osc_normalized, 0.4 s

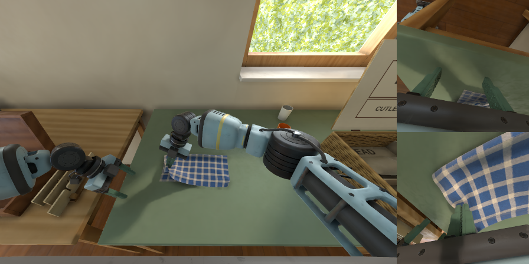R 489 122 44, -23 36 -90, -25 -92 -31, 2. L 409 271 34, 0 -48 -88, 100 1 0, 80. Base. Head 0 45. Camera 189 0 530, 71 0 -70, 0 -100 0

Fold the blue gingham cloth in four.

[0.010, -0.015, 0.030, 0.112, 0.060, -0.019, 1.00, 0.000, 0.000, 0.000, 0.000, 0.000, 0.000, -0.46, 0.000, 0.000, 0.000, 0.000, 0.000]
